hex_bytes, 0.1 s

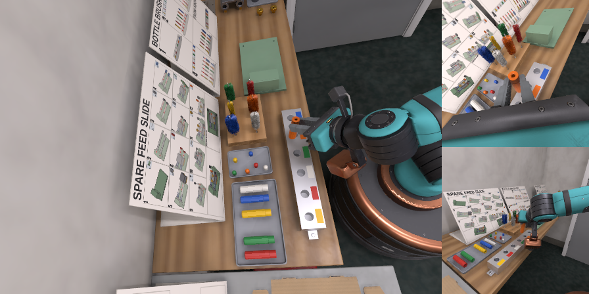R 94 602 343, -60 60 53, 73 13 67, 19. Camera 731, -16 89 44, 98 18 0

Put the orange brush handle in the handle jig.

7EA82E82B7F980F790FF4
